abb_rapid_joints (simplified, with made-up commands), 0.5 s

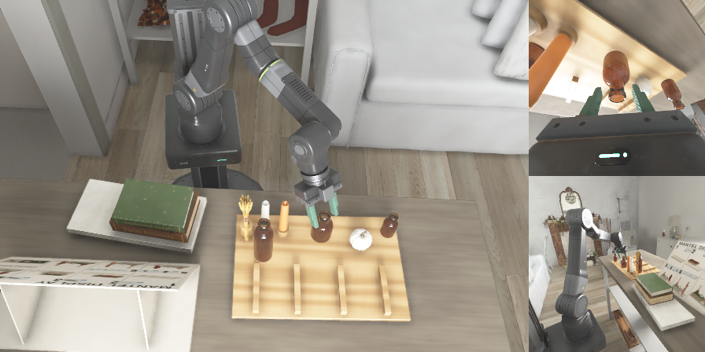R joints -38 31 77 -6 47 14, 587 305 106, 38 20 -90, -46 89 0, 54. Torso joints 519. Base. Camera 1216 51 1204, -57 9 -81, 12 99 2
MoveAbsJ [-37.8,30.9,77.2,-6.1,46.8,13.5], v10, fine, tool0;
g_MoveTo 53.8;
Set_torso [519.3];
Set_base [0.0,0.0,0.0];

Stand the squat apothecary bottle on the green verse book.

MoveAbsJ [-37.8,30.6,77.3,-6.1,47.0,13.6], v10, fine, tool0;
g_MoveTo 17.8;
